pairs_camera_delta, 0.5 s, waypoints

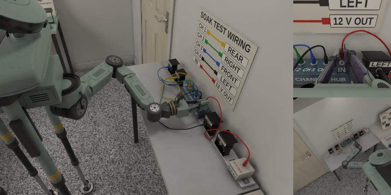R 270 25 968, 96 -17 20, 27 64 -72, 10. Base. Camera 756, -1 -75 -66

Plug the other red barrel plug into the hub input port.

position x=+0 y=+12 z=+11 rotation rx=-0.5 ry=+0.0 rz=+0.0 grip=-10
